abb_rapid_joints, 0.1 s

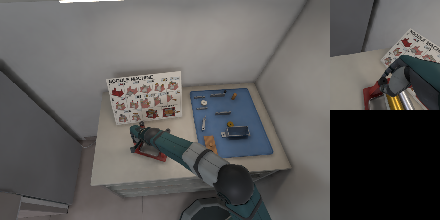R joints -11 33 94 14 21, 691 153 135, 3 23 -97, 100 -10 0, 9, tips 6 30 123, 16 62 125, 6 45 64. Torso joints 567. Base. Camera 306 237 1012, 43 -31 -85, -58 -81 0
MoveAbsJ [-11.3,32.6,94.2,14.0,21.4], vmax, fine, tool0;
g_MoveTo 8.6;
Set_thumb [5.9,29.5,123.0];
Set_index [16.2,61.5,124.9];
Set_middle [6.3,44.7,63.5];
Set_torso [567.5];
Set_base [0.0,0.0,0.0];

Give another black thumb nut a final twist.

MoveAbsJ [-10.4,30.5,102.0,2.3,40.1], vmax, fine, tool0;
g_MoveTo 0.0;
Set_thumb [22.1,55.1,114.6];
Set_index [19.4,38.7,115.1];
Set_middle [6.3,44.7,63.4];
